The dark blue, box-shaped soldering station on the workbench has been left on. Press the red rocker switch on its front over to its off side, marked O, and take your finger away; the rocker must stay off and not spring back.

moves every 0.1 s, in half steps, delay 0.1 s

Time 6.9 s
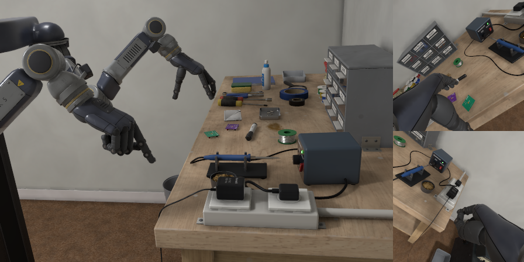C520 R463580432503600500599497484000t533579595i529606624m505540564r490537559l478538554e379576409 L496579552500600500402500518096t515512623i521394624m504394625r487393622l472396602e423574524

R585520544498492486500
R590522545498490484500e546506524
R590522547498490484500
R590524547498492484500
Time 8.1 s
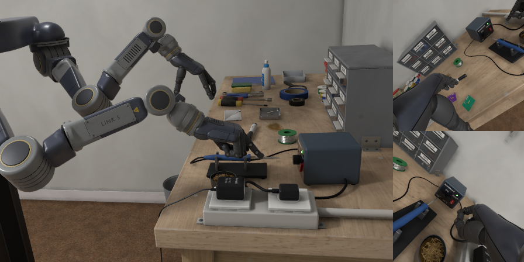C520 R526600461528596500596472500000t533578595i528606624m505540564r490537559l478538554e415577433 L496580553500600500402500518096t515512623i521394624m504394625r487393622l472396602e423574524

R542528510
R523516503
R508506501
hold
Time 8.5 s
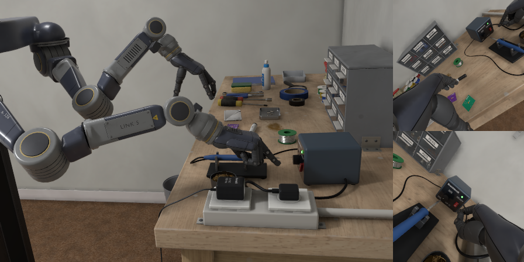C520 R533605462529596500596471500000t533578595i528606624m505540564r490537559l478538554e418576438 L496580553500600500402500518096t515512623i521394624m504394625r487393622l472396602e423574524

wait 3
R498496502
R496496503
hold
hold
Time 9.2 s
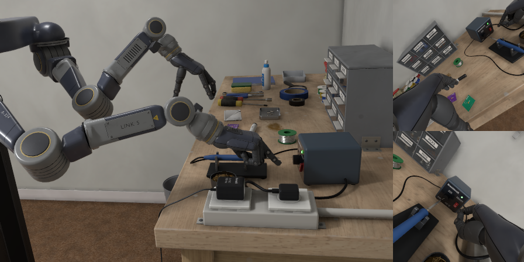C520 R532605462529596500596471500000t533578595i528606624m505540564r490537559l478538554e418577438 L496580553500600500402500518096t515512623i521394624m504394625r487393622l472396602e423574524

R500500502
R509506505
R518514510
R528518510
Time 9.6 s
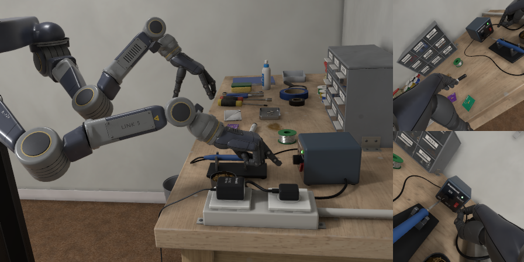C520 R534606463529596500596471500000t533578595i528606624m505540564r490537559l478538554e420576440 L496579552500600500402500518096t515512623i521394624m504394625r487393622l472396602e423574524

R534520509
R533520505
R529516504
R520508501
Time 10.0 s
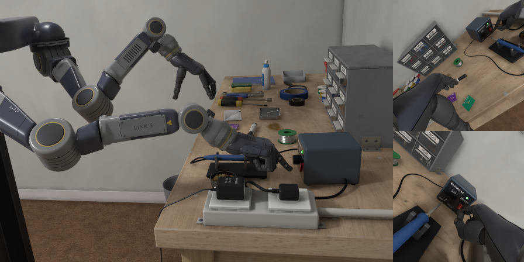C520 R542611464529596500596471500000t533578595i528606624m505540564r490537559l478538554e425573449 L496580553500600500402500518096t515512623i521394624m504394625r487393622l472396602e423574524

R512506500
R508504501
R508502501i501505497
Ri501506496
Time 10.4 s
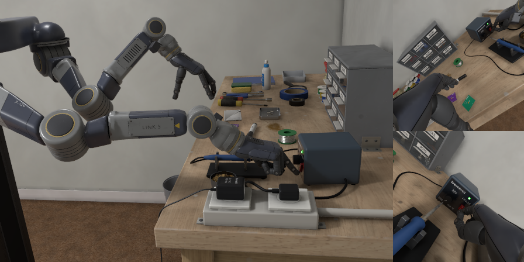C520 R545613464529596500596471500000t533578595i528603625m505540564r490537559l478538554e428570453 L496579553500600500402500518096t515512623i521394624m504394625r487393622l472396602e423574524

Ri501508495
hold
Ri501507496
Ri501509495
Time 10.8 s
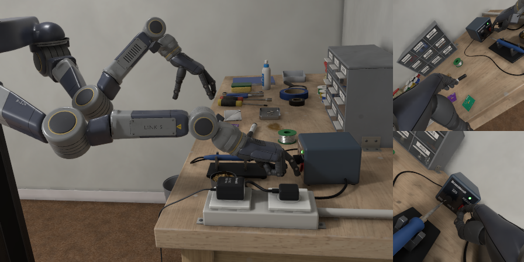C520 R545613464529596500596471500000t533578595i528602623m505540564r490537559l478538554e428570453 L496580552500600500402500518096t515512623i521394624m504394625r487393622l472396602e423574524

R502494502i501511495
R505494503i501512495
R505494503i501514496
Ri501515495
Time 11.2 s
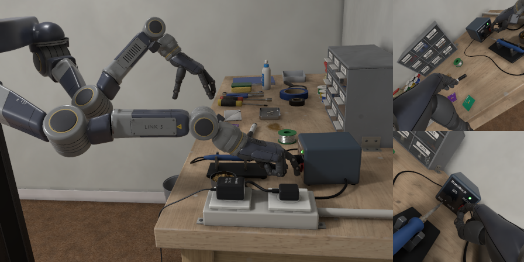C520 R546613464529596500596471500000t533578595i528600622m505540564r490537559l478538554e428570455 L496579552500600500402500518096t515512623i521394624m504394625r487393622l472396602e423574524

Ri501516495
Ri501516495
R501494504i502517495
Ri502517495
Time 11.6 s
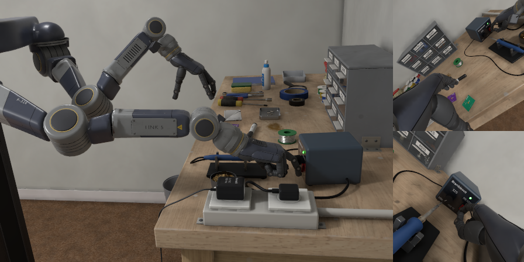C520 R546614463529596500596471500000t533578595i527604622m505540564r490537559l478538554e429569455 L496579552500600500402500518096t515512623i521394624m504394625r487393622l472396602e423574524

hold
Ri503515494
hold
R493488505499500496500i504515494
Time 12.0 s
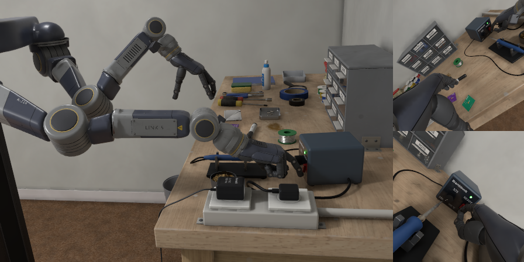C520 R546614463528596500596472500000t533578595i527606622m505540564r490537559l478538554e429569455 L496579552500600500402500518096t515512623i521394624m504394625r487393622l472396602e423574524

R483484507501500492500
R481478505501502490500i504515494e476518459
R481470505500502488500i503512494e480512462
R484476502501500490500i501509495e487508478
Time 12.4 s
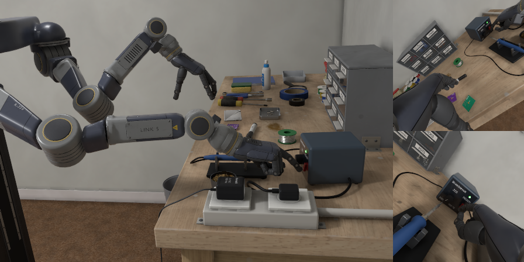C520 R544610464535594499594465499000t533578595i531622616m505540564r490537559l478538554e424573447 L496580553500600500402500518096t515512623i521394624m504394625r487393622l472396602e423574524

R490496501i498494503
Ri498492504 L500500502
Ri499494502
Ri499497501
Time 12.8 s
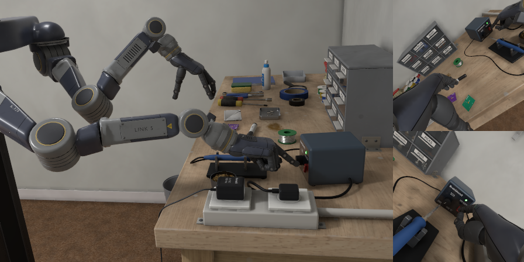C520 R543610464536593500593464499000t533578595i529610622m505540564r490537559l478538554e423574446 L496580553500600500402500518096t515512623i521394624m504394625r487393622l472396602e423574524

R496498501i500501499
R498500500i500502498
R508506499i500503498
R514510498i500503498
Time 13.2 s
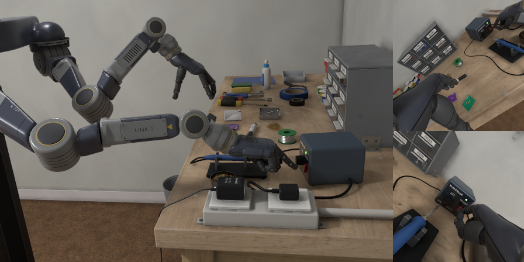C520 R544610463536593500593464499000t533578595i528607624m505540564r490537559l478538554e424574447 L496579553500600500402500518096t515512623i521394624m504394625r487393622l472396602e423574524

R514508498i501503498
R512504500i501503497
R508504501500502500500
R504506501
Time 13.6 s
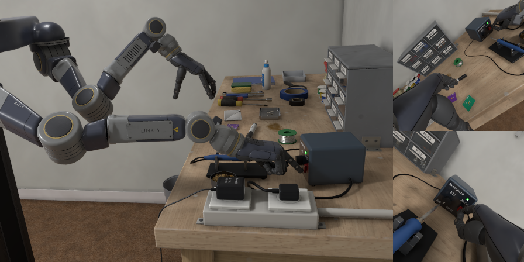C520 R547612463536593500593464499000t533578595i528604624m505540564r490537559l478538554e426572451 L496579553500600500402500518096t515512623i521394624m504394625r487393622l472396602e423574524

R504506501i501507497
Ri500505498 L502502500
Ri500507498
Ri500506498
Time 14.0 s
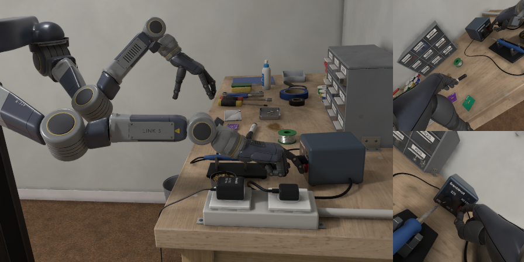C520 R548613463536593500593464499000t533578595i528604623m505540564r490537559l478538554e427571452 L496580552500600500402500518096t515512623i521394624m504394625r487393622l472396602e423574524

R492494501
R484494500i501509497
R472488502i501509497
R454480503i501507497
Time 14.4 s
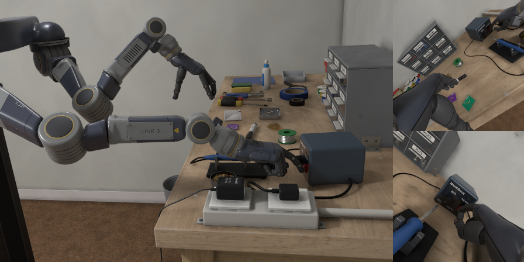C520 R545612463536593499593464499000t533578595i529612620m505540564r490537559l478538554e425573448 L496580553500600500402500518096t515512623i521394624m504394625r487393622l472396602e423574524

R437468501i500500501
R432454502i500496502e461518443
R432444502e464508449
R436442503e470502458
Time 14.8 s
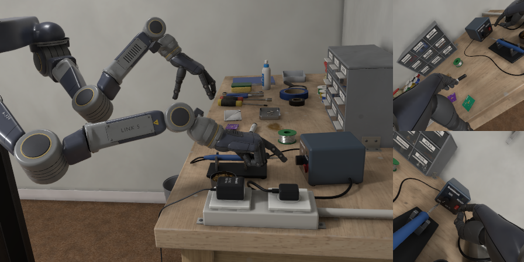C520 R531603463537593499593463498000t533578595i529611621m505540564r490537559l478538554e416578436 L496580552500600500402500518096t515512623i521394624m504394625r487393622l472396602e423574524

R444448502
R460462502
R478476501
R490488503
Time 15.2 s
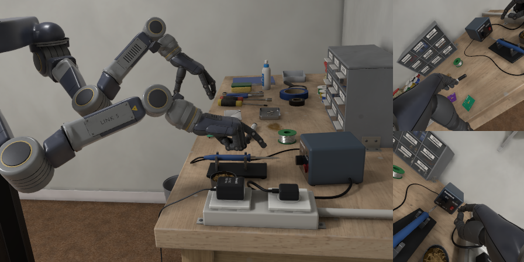C520 R523594463536593499593464498000t533578595i529610621m505540564r490537559l478538554e412578431 L496579552500600500402500518096t515512623i521394624m504394625r487393622l472396602e423574524

hold
hold
hold
hold
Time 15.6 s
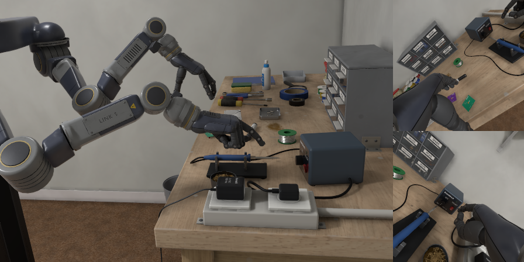C520 R523594464536593499593464498000t533578595i529610621m505540564r490537559l478538554e412578430 L496580552500600500402500518096t515512623i521394624m504394625r487393622l472396602e423574524

R498498500
hold
hold
hold
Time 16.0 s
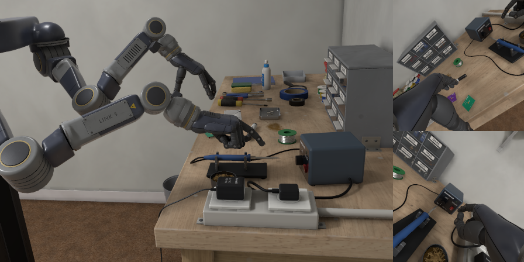C520 R523594463536593499593464498000t533578595i529610621m505540564r490537559l478538554e412578430 L496580552500600500402500518096t515512623i521394624m504394625r487393622l472396602e423574524

done
